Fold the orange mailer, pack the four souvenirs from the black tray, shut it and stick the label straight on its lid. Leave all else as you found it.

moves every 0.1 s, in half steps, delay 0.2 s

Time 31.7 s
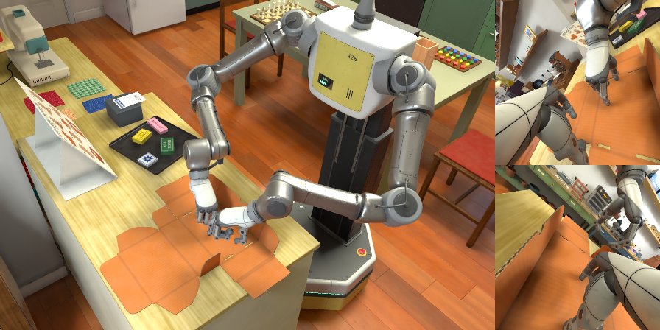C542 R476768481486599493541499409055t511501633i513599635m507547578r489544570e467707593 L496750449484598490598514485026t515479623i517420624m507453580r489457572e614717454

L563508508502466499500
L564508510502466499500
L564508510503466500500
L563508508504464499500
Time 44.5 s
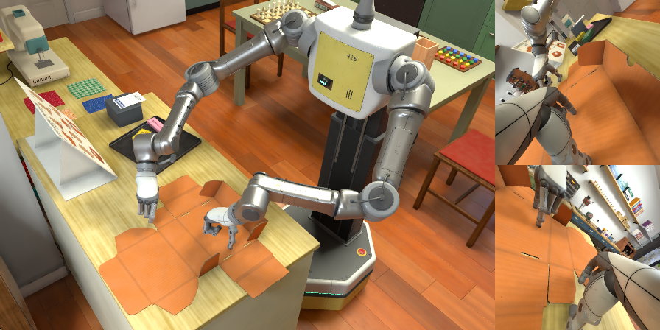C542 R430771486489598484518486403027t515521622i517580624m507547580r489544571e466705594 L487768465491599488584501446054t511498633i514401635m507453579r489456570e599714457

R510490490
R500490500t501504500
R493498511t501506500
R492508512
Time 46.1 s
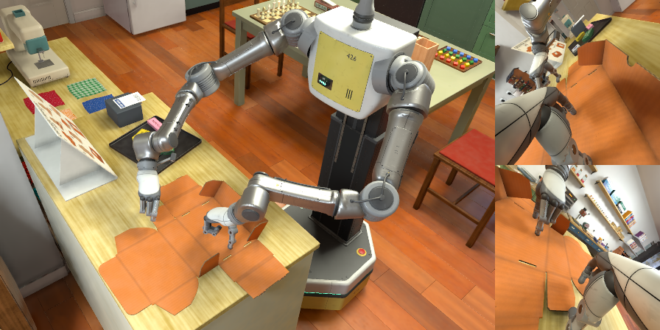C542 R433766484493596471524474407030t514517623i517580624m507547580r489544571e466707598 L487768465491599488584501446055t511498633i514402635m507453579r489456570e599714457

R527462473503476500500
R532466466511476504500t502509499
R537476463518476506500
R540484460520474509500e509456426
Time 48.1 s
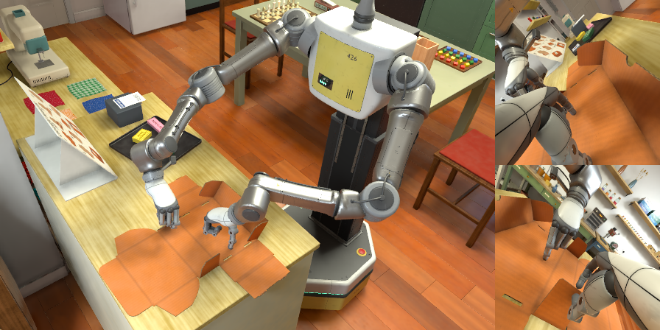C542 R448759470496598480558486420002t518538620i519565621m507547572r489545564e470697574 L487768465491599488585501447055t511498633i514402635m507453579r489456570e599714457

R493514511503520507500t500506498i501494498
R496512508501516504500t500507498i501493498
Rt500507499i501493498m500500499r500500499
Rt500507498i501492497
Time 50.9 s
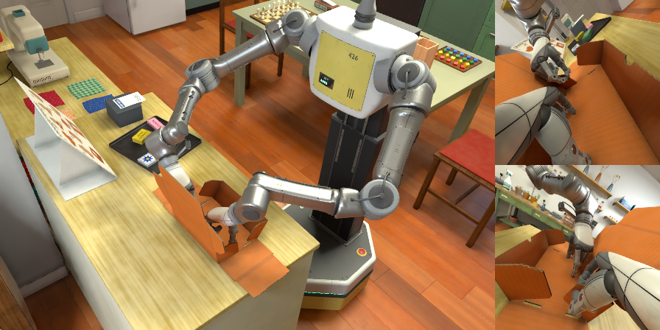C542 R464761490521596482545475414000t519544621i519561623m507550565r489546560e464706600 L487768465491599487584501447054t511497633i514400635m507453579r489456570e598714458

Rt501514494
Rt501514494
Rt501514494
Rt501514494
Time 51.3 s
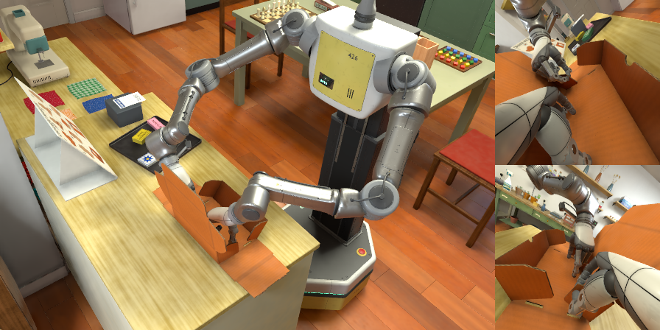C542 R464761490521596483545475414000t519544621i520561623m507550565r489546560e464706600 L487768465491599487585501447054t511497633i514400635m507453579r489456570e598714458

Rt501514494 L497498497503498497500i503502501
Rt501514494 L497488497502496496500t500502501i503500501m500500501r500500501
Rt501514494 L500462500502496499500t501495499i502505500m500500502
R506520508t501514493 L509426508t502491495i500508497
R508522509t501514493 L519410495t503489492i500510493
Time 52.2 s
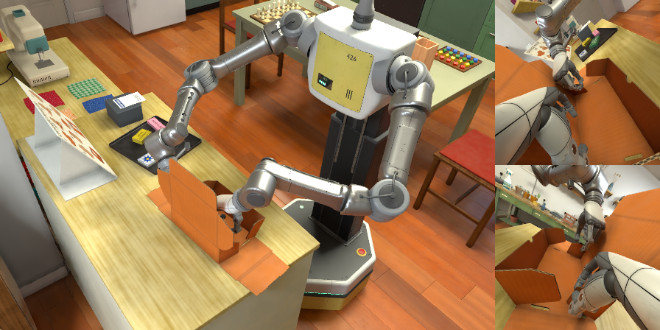C542 R463763490520596483545475414000t519543622i520559623m507549567r489547559e464706601 L492750461492599488586500449033t514483625i517415627m507453580r489456571e602707452

Rt501514493 L584502448
Rt501514494 L583512450500498500500t500498500
Rt501514494 L579526451503492503500t501497500
Rt501514494 L575542452505486506500t500490500i501511497m500500498r500500499
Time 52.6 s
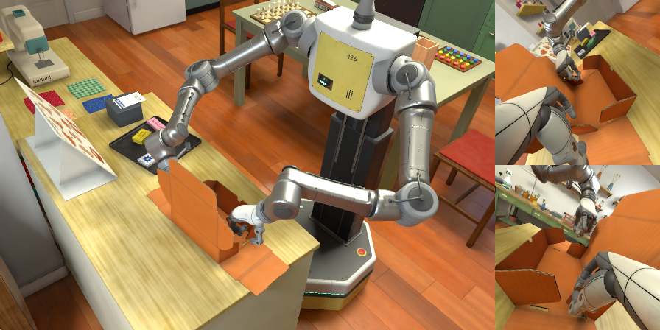C542 R463763490520596482545475414000t519544622i520560623m507549567r489547559e464706601 L509748449492599488586501449030t514482622i517419624m507453580r489456571e617704447

Rt501514493 L573552454506482511500t500501500i500501500m500500499r500500501
R505528506t501514493 L572558455506480513500t500501500m500500501
Rt501514494 L570560456506478513500m500500501
Rt501514494 L553548467505482509500i500498500
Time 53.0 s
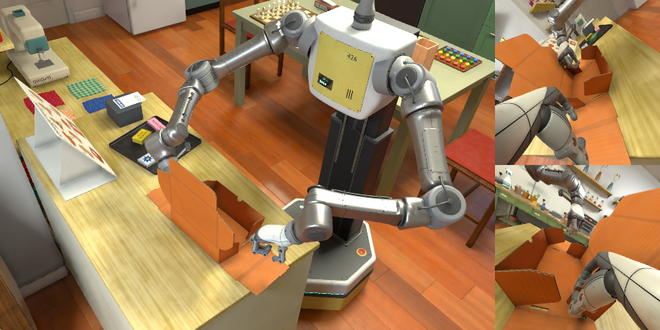C542 R463763490520596482545475414000t519544622i520560623m507549567r489547559e464706601 L527759437486599491591510460025t515479622i517422623m507453580r489456571e641708448

Rt501514494 L524524485
Rt501514493
Rt501514493 L497500503
Rt501514494
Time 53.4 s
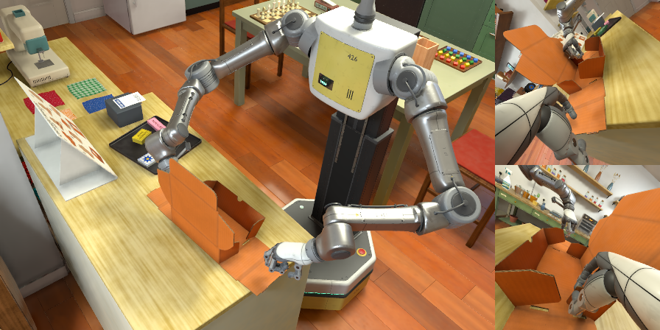C542 R463763490520596483545475414000t519544622i520560623m507549567r489547559e464706601 L534765432482598492594515468026t515479622i517420624m507453580r489456572e649711451

Rt501514494
Rt501514494
Rt501514494
Rt501514494 L498500504
Rt501514493
Rt501514493 L498500501
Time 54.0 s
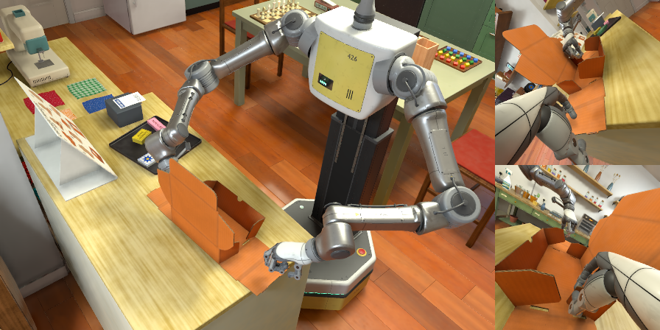C542 R463763490520596483545475414000t519544622i520560623m507549567r489547559e465706601 L534765433482598491594514468026t515479622i517420623m507453580r489456572e649711451

Rt501514494
Rt501514494 L500502503
Rt501514494 L503516510500492500500
Rt501514494 L505530519500486500500
Rt501514494 L504530517500490500500
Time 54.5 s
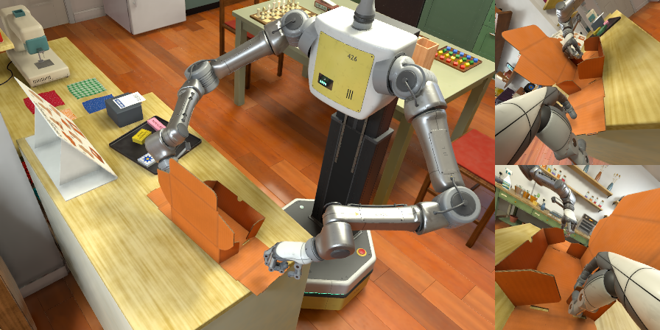C542 R463763490520596482545475414000t519544622i520560623m507549567r489547559e465706601 L534765433482598491594514469026t515479622i517420623m507453580r489456572e649711451

Rt501514493 L499524511
Rt501514493 L492514509
Rt501514494 L489504512
Rt501514494 L489502512
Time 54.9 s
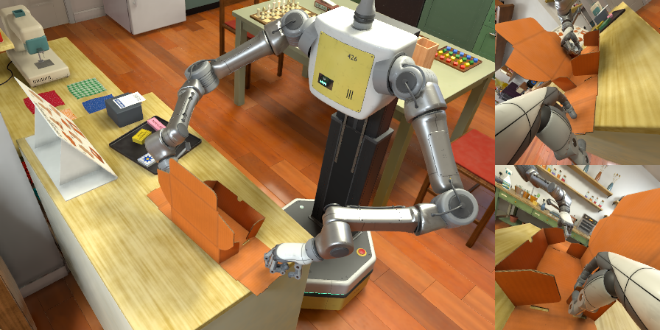C542 R463763490520596483545475414000t519544622i520560623m507549567r489547559e465706601 L535771436483598490596514474026t515479622i517421623m507453580r489456572e651716454

Rt501514494 L490502510i500498501
Rt501514493 L492500506
Rt501514493 L494496505500500500500
Rt501514494 L498488501502500509500i499498501
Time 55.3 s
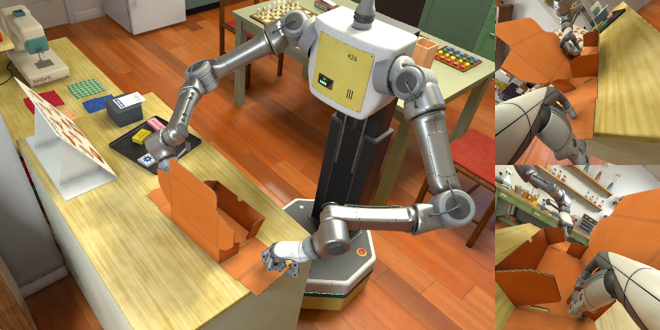C542 R463763490520596483545475414000t519544622i520560623m507549567r489547559e465706600 L533771438483598490596514474027t515480622i517421623m507453580r489456572e649717455

Rt501514494 L503478500504500517500
Rt501514494 L504472502505500519500t500498500i500501500
Rt501514494 L501468502506500521500t500498500
Rt501514494 L500468503506500521500
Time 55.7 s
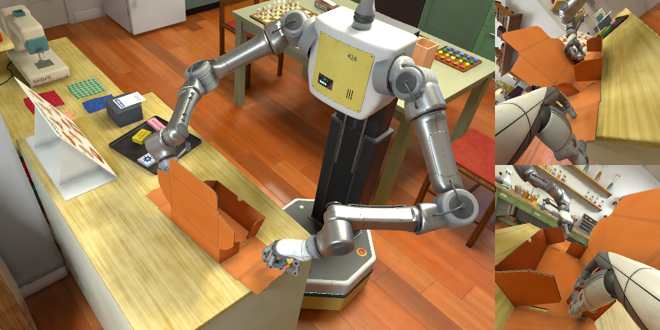C542 R463763490520596482545475414000t519544622i520560623m507549567r489547559e465706601 L533768438475596492594523475028t515480622i516419624m507453580r489456572e652717456

Rt501514494 L497464503505500519500
Rt501514494 L493462508504500517500t500498499
Rt501514494 L489458512504500515500
Rt501514494 L487456516504500512500
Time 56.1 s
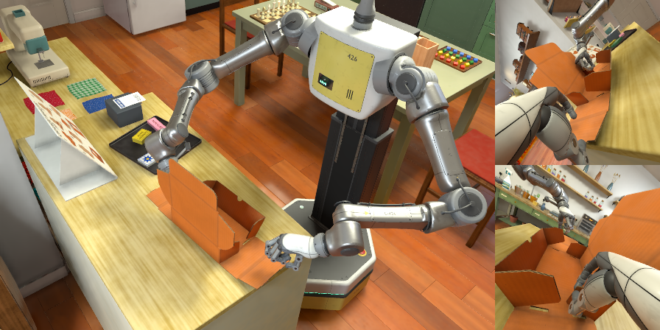C542 R463763490521596483545475414000t519544622i520560623m507549567r489547559e465706600 L532759439459591496589539476027t515480623i517420624m507453580r489456572e658716457

Rt501514494 L485454517503500510500t500497499
R505528506t501514494 L482458519503500510500
Rt501514493 L478458523502500509500
Rt501514493 L475460526502500506500
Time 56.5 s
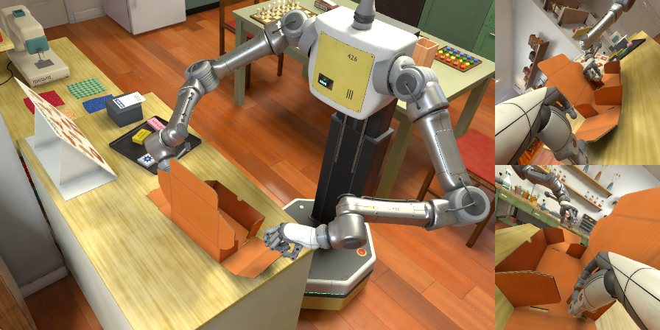C542 R463763490521596483545475414000t519544622i520560623m507549567r489547559e465706600 L530750442453588498586546477027t515479622i517420624m507453580r489456572e659715457

Rt501514494 L471464528502500506500
Rt501514494 L468470531t500497501
Rt501514494 L468474531501500504500
Rt501514494 L478484520
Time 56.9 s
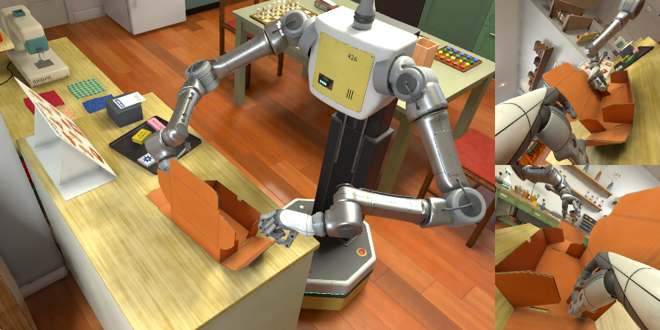C542 R463763490520596483545475414000t519544622i520560623m507549567r489547559e465706600 L525742447448586499584550478026t515479621i517420624m507453580r489456572e657717457

Rt501514494
Rt501514493
Rt501514493 Lt500499500
Rt501514494 L495500504
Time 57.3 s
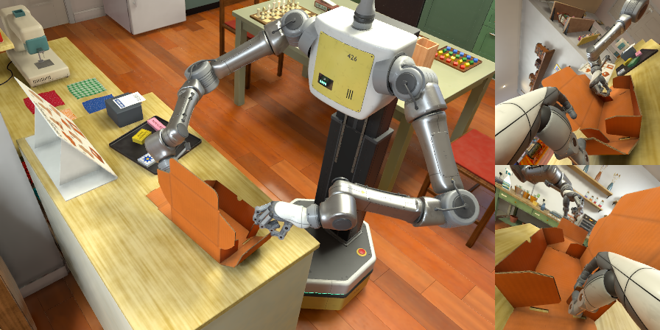C542 R463763490521596483545475414000t519544622i520560623m507549567r489547559e465706600 L521739450447585500583551478025t515478622i517420624m507453580r489456572e654719458

Rt501514494 L481500515499500498500
Rt501514494 L467502526499500496500t500499500
Rt501514494 L461504531499500496500t500501500
Rt501514494 L464508535498502494500i500499500
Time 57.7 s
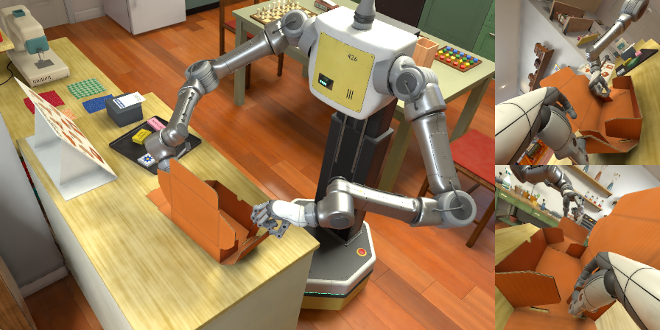C542 R463763490520596483545475414000t519544622i520560623m507549567r489547559e465706600 L519739452448585499583551477025t515478622i517420624m507453580r489456572e652720458

Rt501514494 L470510532497510493500t500503500i500497500
Rt501514493 L476510527497520490500t500501500i500499500
Rt501514493 L480504524494528487500t499504502i500496502
Rt501514494 L482498525493532488500i499498501
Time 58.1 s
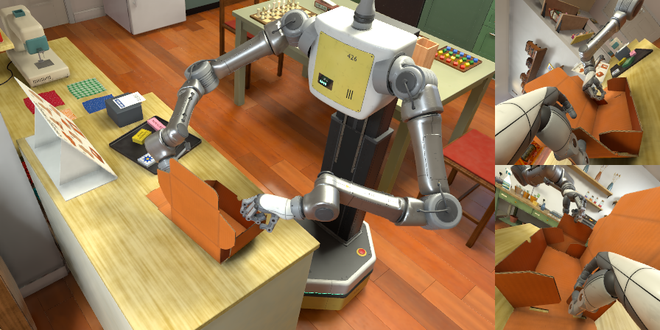C542 R463763490520596483545475414000t519544622i520560623m507549567r489547559e465706600 L512741459452588501584546472029t515481622i517418624m507453580r489456572e644723458

Rt501514494 L483494527493532488500t499505504i500495504
Rt501514494 L486494527493532488500i500498501
Rt501514494 L490498523490532488500t498507504i500496504
Rt501514494 L492500519489532486500t500501502i500499501
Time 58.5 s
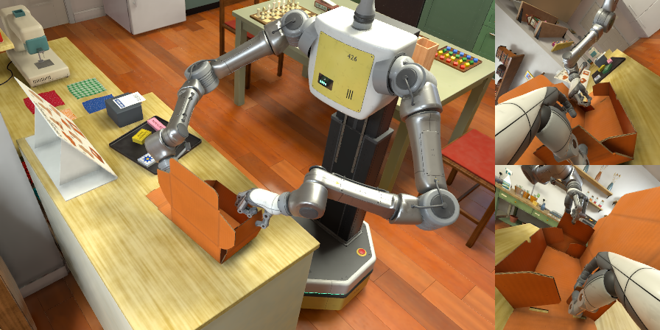C542 R463763490520596483545475414000t519544622i520560623m507549567r489547559e465706600 L509741465462592505579536451037t513486626i516414627m507453580r489456572e635713450

Rt501514494 L495498519489532486500t499502502i500496504
Rt501514494 L497500518487532487500t500499500i500500501
Rt501514494 L497500518484532487500t499504502i500497504
Rt501514494 L498502520484530487500t499503501i500500501
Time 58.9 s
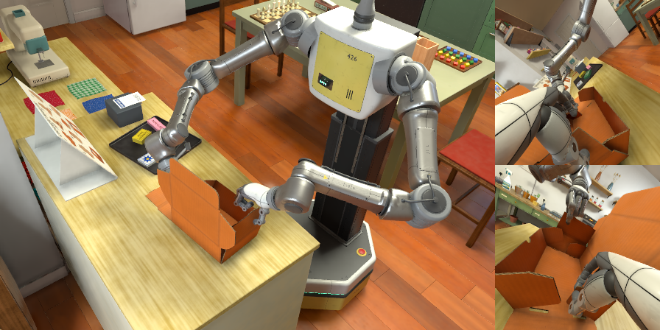C542 R463763490521596483545475414000t519544622i520560623m507549567r489547559e465706600 L509741469472596505568524430044t512492629i516410631m507453580r489456572e626705446

Rt501514494 L499500518484530490500t499504502i500496503
Rt501514493 L501502517485530491500t500500501i500499501
Rt501514493 L503504516484532490500t499502502i500496503
Rt501514494 L507506515482532491500t500499500i500500501
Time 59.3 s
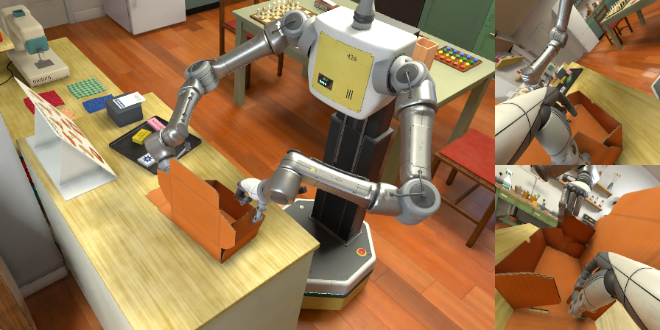C542 R463763490520596483545475414000t519544622i520560623m507549567r489547559e464706600 L509741473480598498548508413051t511497631i516407634m507453580r489456572e615699445

Rt501514494 L507508512481530492500t500500501i500497501
Rt501514494 L509510511482530494500t500498500i501500500
Rt501514494 L510510510482530494500t500501501i500496500
Rt501514494 L510510510481530495500t500498500i500501500
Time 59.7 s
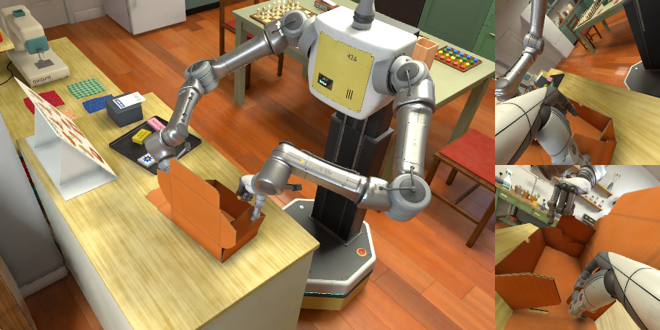C542 R463763490520596483545475414000t519544622i520560623m507549567r489547559e464706600 L511743475484598490530495405053t511498632i516404635m507453580r489456572e610696445

Rt501514494 L512510508482530497500t500501500i500497500
Rt501514494 L512510508483528498500t499503500i500494500
Rt501514494 L507508505489518499500t499506501i500491500
Rt501514494 L501502502496506498500
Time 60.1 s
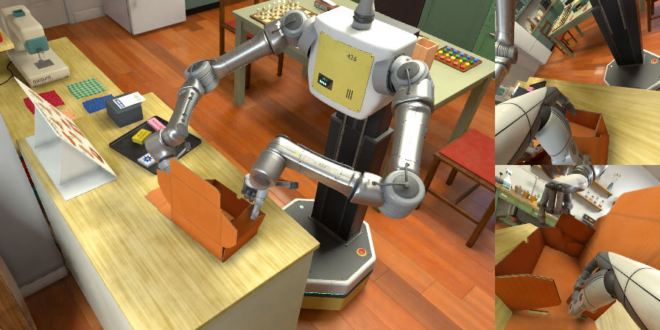C542 R463763490520596483545475414000t519544622i520560623m507549567r489547559e464706600 L514745477483597480507481402055t511499632i516402635m507453580r489456572e605693445

Rt501514494 Lt500501501
Rt501514494
Rt501514493 L498502501500502500500
Rt501514493 L503506503488508502500t499502501i500496500
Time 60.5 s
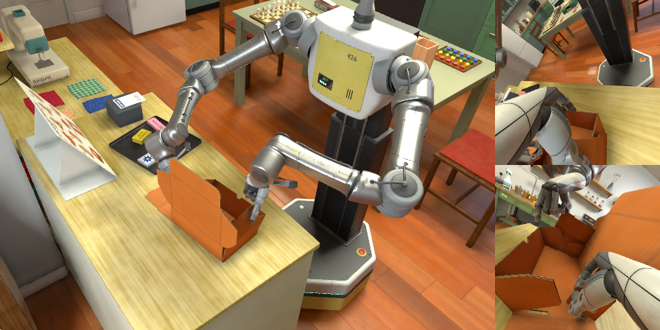C542 R463763490520596483545475414000t519544622i520560623m507549567r489547559e464706600 L514745477483596477502477403064t510504633i516394635m507453580r489456572e604693445

Rt501514494 L506512508478516502500
Rt501514494 L508514509473518501500t500501500
Rt501514494 L508516509473518501500
Rt501514494 L509516508471520503500
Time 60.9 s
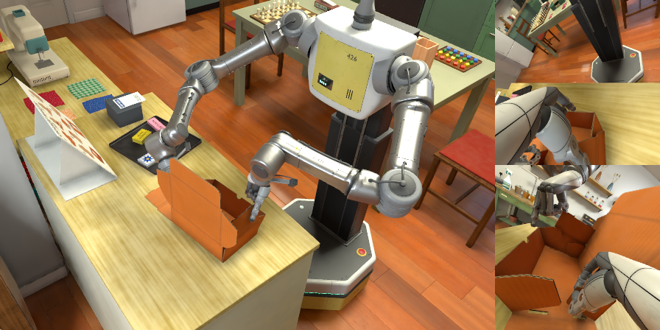C542 R463763490520596483545475414000t519544622i520560623m507549567r489547559e465706600 L515747477480593469495467406069t509507634i516390635m507453580r489456572e604692445

Rt501514494 L506516508474516503500
Rt501514494 L495510509486496501500
Rt501514494 L480502511497474500500t500498501
Rt501514494 L474500509502464499500
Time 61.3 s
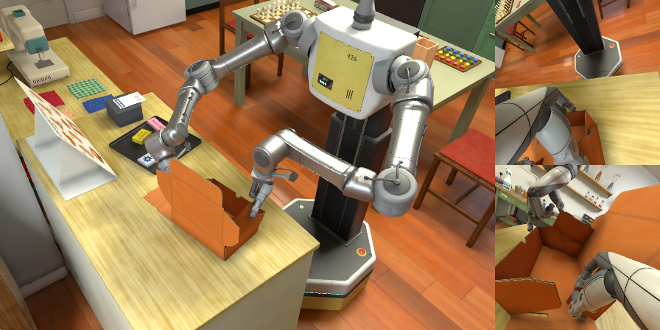C542 R463763490520596483545475414000t519544622i520560623m507549567r489547559e464706600 L517750478474585454486449415070t509508633i516390635m507453580r489456572e602692445

Rt501514494 L472498507503464500500t500497501
Rt501514493 L472498510503464500500
Rt501514494 L472500510504464499500
Rt501514494 L468498511506464501500
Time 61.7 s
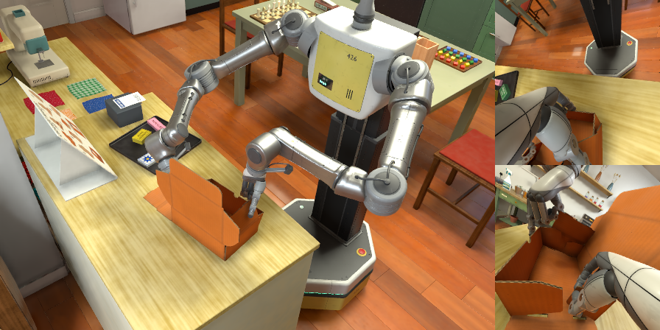C542 R463763490521596483545475414000t519544622i520560623m507549567r489547559e465706600 L512750480487585450508450414068t509506634i516390635m507453580r489456572e597695448

Rt501514494 L465498511507464502500t500499500
Rt501514494 L462498513508464504500t500499500
Rt501514494 L465500511507466505500t500501500
Rt501514494 L477500506504480502500t500499500
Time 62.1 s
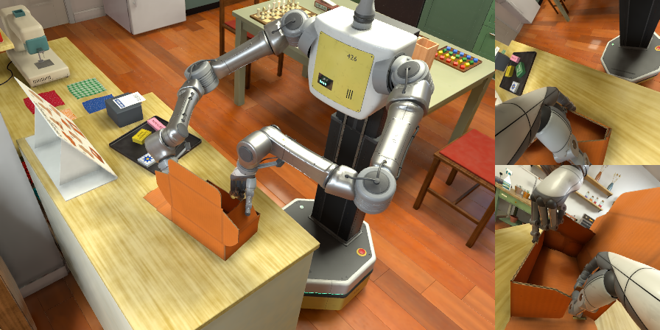C542 R463763490521596483545475414000t519544622i520560623m507549567r489547559e465706600 L506749482501588452532454417069t509507634i517390635m507453580r489456572e591697451

Rt501514494 L490500503501494502500
Rt501514494 Lt501496501i498500500
Rt501514494 Lt501495502i497500500
Rt501514494 L496500501501500502500t501494502
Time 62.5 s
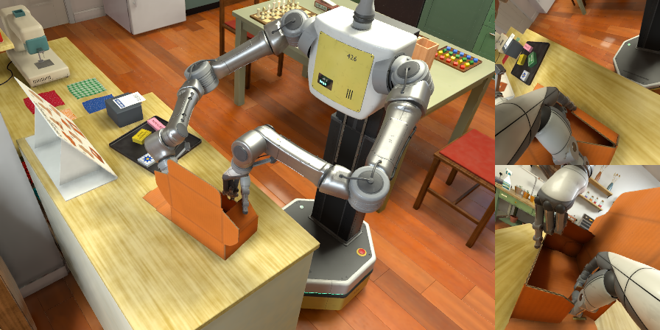C542 R463763490521596483545475414000t519544622i520560623m507549567r489547559e465706600 L502749484505589455543457421073t509511633i518390635m507453580r489456572e588699454

Rt501514494 L485502510507498505500t501493502i496500500
Rt501514494 L475506520513496507500t501493502
Rt501514494 L470508524519496510500t501492502
Rt501514494 L472510523521496514500i496499499
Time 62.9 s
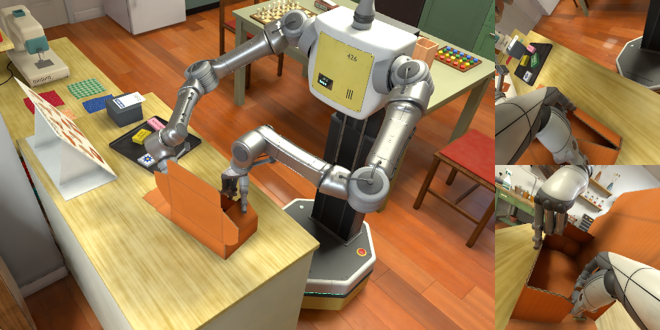C542 R463763490521596483545475414000t519544622i520560623m507549567r489547559e465706600 L501750486504591458545461420072t509510633i518390635m507453580r489456572e588700454

Rt501514494 L480516514527496517500t501492502
Rt501514494 L487518506529496520500t501493502
Rt501514494 L494520499529498520500i497496499
Rt501514494 L501520494529498520500
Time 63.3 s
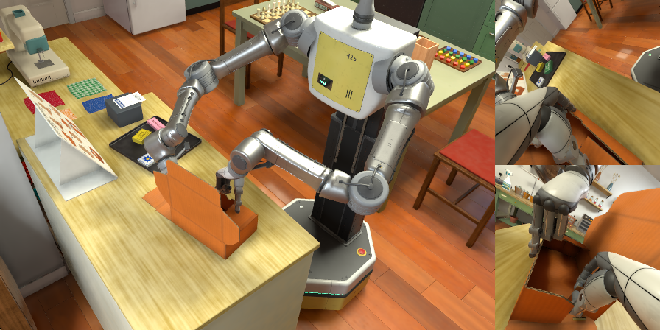C542 R463763490521596483545475414000t519544622i520560623m507549567r489547559e465706600 L495753491494597477551483416069t509508634i516393636m507453580r489456572e591707456

Rt501514494 L510520487528498519500i497496498
Rt501514494 L522518477525500515500
Rt501514494 L530514470520500512500i498499500
Rt501514494 L533512471513500507500t500499500i499502501
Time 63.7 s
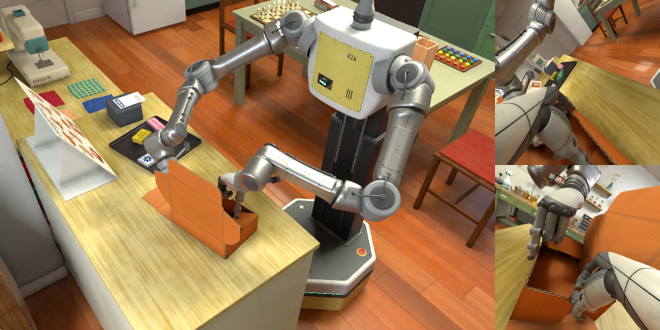C542 R463763490521596483545475414000t519544622i520560623m507549567r489547559e465706600 L496756489482598496552506415067t510503635i514387633m507453580r489456572e601713456

Rt501514494 L523508481507500505500t500502499i501504501
Rt501514494 L511504491t499500500i502507503m500500499r500500499
Rt501514494 Lt499494501i502516504m500500497r500500497
Rt501514494 Lt499494501m500500496
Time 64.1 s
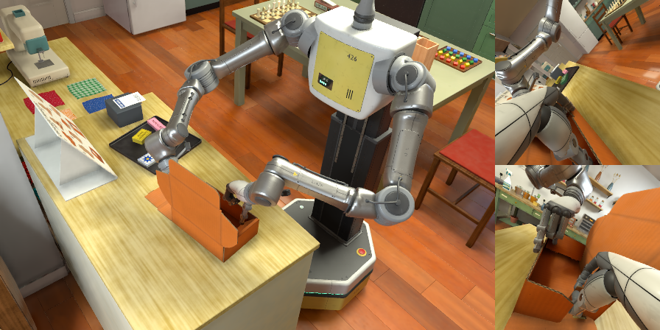C542 R463763490521596483545475414000t519544622i520560623m507549567r489547559e465706600 L500757486478598501552513415062t510499636i515390634m507453580r489456572e608715455

Rt501514494 Lt498499500i500506502r500500497
Rt501514494 Lt498504499i500499500m500500497r500500497
Rt501514494 L502502499503500500500t498508498i500495499m500500497r500500497
Rt501514494 L509498492508502504500t498507498m500500497r500500497
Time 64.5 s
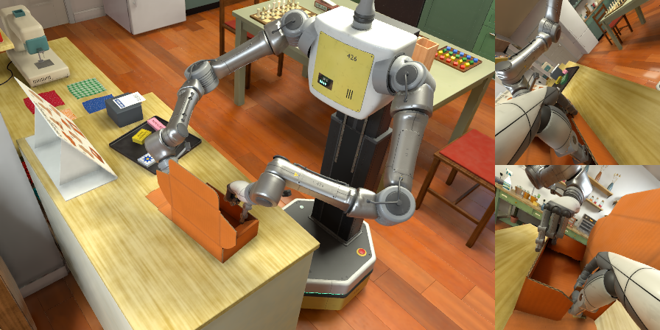C542 R463763490521596483545475414000t519544622i520560623m507549567r489547559e465706600 L501757486478598501552513415050t511494637i516401638m507453576r489456568e608715455

Rt501514494 L514494489515506509500t498507499m500500497r500499497
Rt501514494 L514490489522504511500t499507499i500497499
Rt501514494 L508488488526498510500m501500500r500499500
Rt501514494 L500490487523490510500t499506498i500497499m500500503r500501503
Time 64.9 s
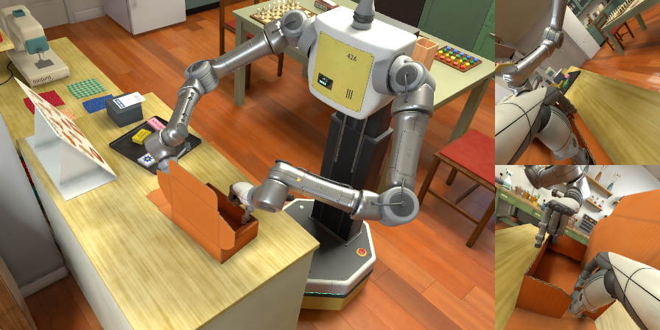C542 R463763490521596483545475414000t519544622i520560623m507549567r489547559e465706600 L502756485474596510548522415057t510498636i517397637m507453572r489455564e611716454

Rt501514494 L493494488518480506500t499507498i500494499m500500508r500502508
Rt501514494 L488498489511470501500t499502499i500497499r500501506
Rt501514494 L487502490506466498500t499494501i500507501m500500501r500500501
Rt501514494 L487502490503464497500t499505499i499498499m500500499r500500499
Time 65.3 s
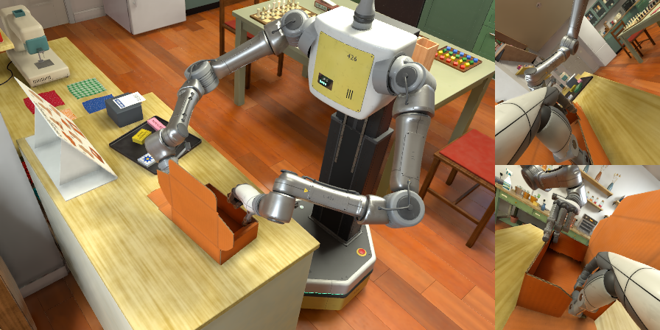C542 R463763490521596483545475414000t519544622i520560623m507549567r489547559e465706600 L501753483467592520557537427061t510501635i517394636m507453579r489457570e617720456

Rt501514494 L487504490502464496500t499505498i499497499m500500502r500500501
Rt501514494 L487506490501466492500t499504499i500499500m500500502
Rt501514494 L484506490498468488500t499493501i500511502m500500499r500499499
Rt501514494 L484510490497468484500t500482501i501523502m500500496r500500497
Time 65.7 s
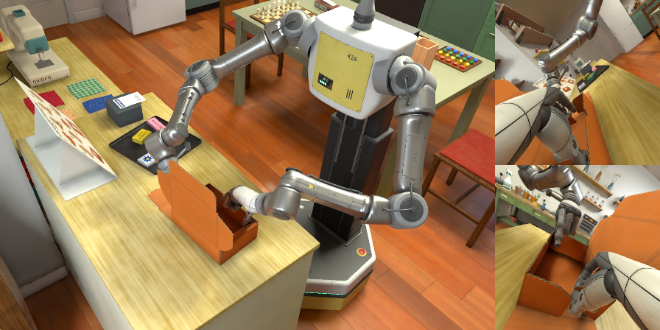C542 R463763490521596483545475414000t519544622i520560623m507549567r489547559e465706600 L499754480466593514574536443059t510500635i516394636m507453579r489457570e620722457

Rt501514494 L486512489498468481500t500477500i501525500r500500497
Rt501514494 L486512489498470481500t501468496i503533496m500500497r500500497
Rt501514494 L484512487501470482500t500478495i502521495m500500497r500500497
Rt501514494 L486516486501470482500t495529498i498472499m500501504r500500504
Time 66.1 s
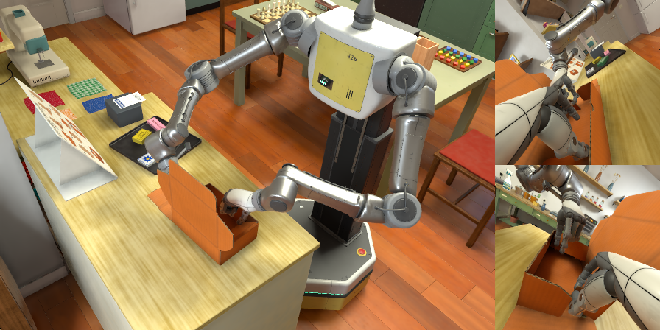C542 R463763490521596483545475414000t519544622i520560623m507549567r489547559e465706600 L496756477476597506589525461025t514478636i517421637m507453576r489456568e617726460

Rt501514494 L485518484503470482500t493545498m500501504
Rt501514494 L483524483503470482500t493547496
Rt501514494 L481528480503470482500t496530493m500499502
Rt501514494 L481530480505470483500
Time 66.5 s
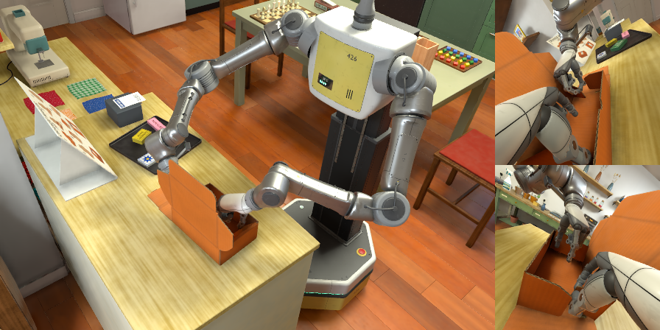C542 R463763490521596483545475414000t519544622i520560623m507549567r489547559e465706600 L494760474488599505598512483052t511497634i516402636m507454578r489456571e611728464

Rt501514494 L483532483504472486500t499509497
Rt501514494 L492530491501484492500
Rt501514494 L497528497500496497500t500499500
Rt501514494 L498526501t501496501
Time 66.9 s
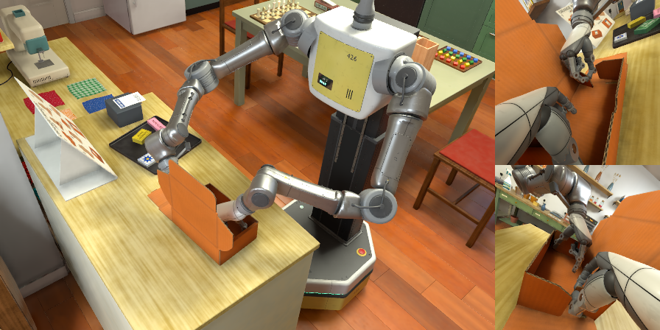C542 R463763490521596483545475414000t519544622i520560623m507549567r489547559e465706600 L490767471499600507600500505075t508517629i516399636m507453580r489456571e603730469

Rt501514494 L500528500t501490503
Rt501514494 L500528500t502487504i501499500
Rt501514494 Lt501476505i501515501m500500498r500500498
R505530503t501514494 Lt502463503i502528499m500500496r500500497
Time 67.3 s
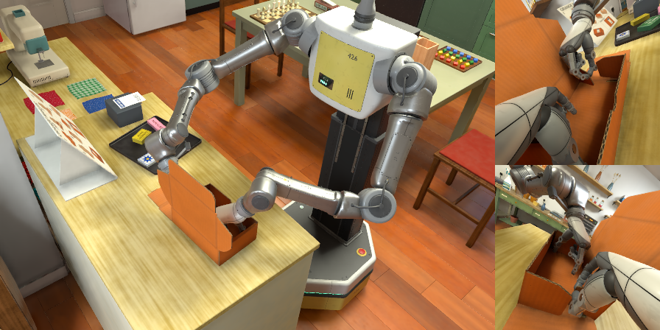C542 R463763490521596483545475414000t519544622i520559623m507549567r489547559e465706600 L490768471496600507600503505069t509511631i515400636m507453580r489456571e603731469

Rt501514494 Lt502459501i502532498r500500497
Rt501514494 Lt502462500i503530498m500500497r500500497
Rt501514494 Lt501468498i502519499m500500497r500500497
Rt501514494 Lt500478498i501504500m500500497r500500497
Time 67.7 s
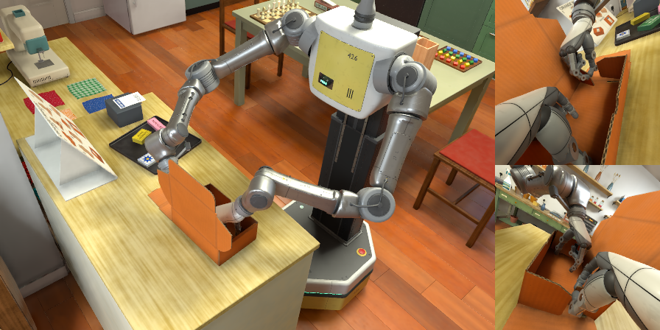C542 R463763490521596483545475414000t519544622i520559623m507549567r489547559e465706600 L489767471498600507600501504044t511495635i516417636m507453576r489456568e602730469

Rt501514494 Lt500487499i500495501m500500497r500499497
Rt501514494 L504532502t499498500i500489501m500500497r500499497
R504528502t501508497i501492496 Lt498504500i499484501m500500497r500499497
R504524502503500495500t500501500i500499500 Lt498507500i499482501m500500497
